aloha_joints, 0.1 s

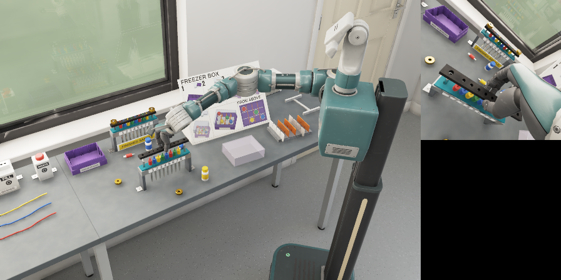R joints 89 -3 -96 55 55 -94 103, 674 66 166, 2 -4 -100, 72 -69 4, 15, tips 15 31 124, 24 60 125, 6 60 125, -10 43 56, -21 39 53. Torso joints 698. Base. Camera 221 1261 1163, 18 -78 -61, -97 -23 1
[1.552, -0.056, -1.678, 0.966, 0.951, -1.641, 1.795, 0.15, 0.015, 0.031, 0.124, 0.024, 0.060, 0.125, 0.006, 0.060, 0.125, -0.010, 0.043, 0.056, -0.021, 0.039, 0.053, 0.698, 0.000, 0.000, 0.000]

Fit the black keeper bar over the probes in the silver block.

[1.544, -0.056, -1.680, 0.968, 0.946, -1.637, 1.800, 0.00, 0.017, 0.051, 0.117, 0.022, 0.050, 0.122, 0.006, 0.050, 0.121, -0.010, 0.042, 0.056, -0.021, 0.039, 0.053, 0.698, 0.000, 0.000, 0.000]
